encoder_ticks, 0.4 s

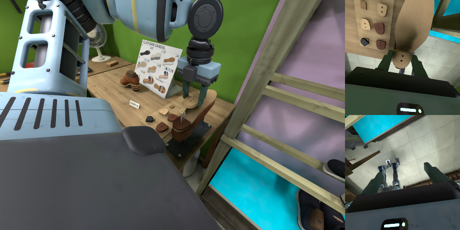R joints 159 60 -86 113 125 -115 62, 367 -299 310, 0 0 -100, 0 -100 0, 110. L joints 4 129 41 116 124 -82 57, 422 295 206, 1 1 -100, 20 -98 -1, 50. Torso joints 368. Base. Head 55 42. Camera 176 68 426, 43 61 -67, 82 -58 0
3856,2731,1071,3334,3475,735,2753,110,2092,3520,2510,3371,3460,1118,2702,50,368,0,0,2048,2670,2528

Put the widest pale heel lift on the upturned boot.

3856,2732,1071,3335,3475,735,2753,110,2089,3529,2515,3377,3469,1126,2715,39,368,0,0,2048,2669,2527
